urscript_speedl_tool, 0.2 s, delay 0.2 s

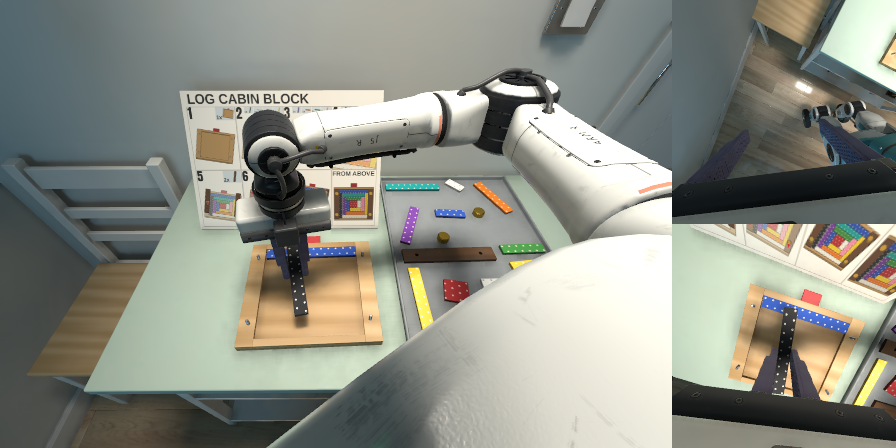R -74 447 294, 0 100 0, 98 0 20, 22. L -439 218 -149, 0 100 0, 82 0 57, 128. Base. Head -34 48. Camera 525, 0 74 67, 100 0 0

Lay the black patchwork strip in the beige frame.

speedl(in_tool([-0.017, -0.073, 0.052, 0.00, -0.01, 0.17]), a=5) # right
rq_move(254) # right
speedl(in_tool([0.000, 0.000, 0.000, 0.00, 0.00, 0.00]), a=5) # left
rq_move(0) # left
set_base([0.000, 0.000, 0.00])
set_head([0.00, 0.00])
